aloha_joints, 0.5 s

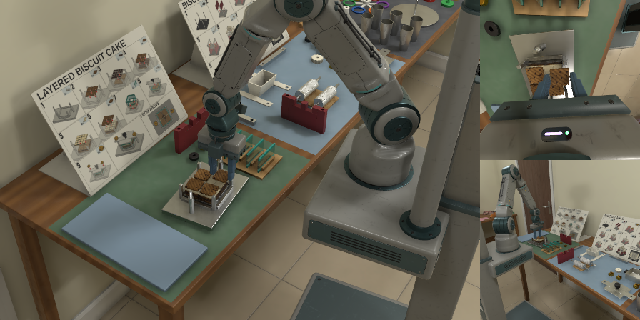R joints -35 30 -20 130 26 24 84, 422 117 884, 0 0 -100, -100 2 0, 39. Torso joints 555. Base. Camera -145 1244 1982, 32 -70 -64, -91 -42 1
[-0.615, 0.532, -0.352, 2.260, 0.456, 0.414, 1.472, 0.36, 0.555, 0.000, 0.000, 0.000]

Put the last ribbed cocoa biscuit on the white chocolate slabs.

[-0.577, 0.579, -0.307, 2.260, 0.492, 0.364, 1.440, 0.31, 0.555, 0.000, 0.000, 0.000]
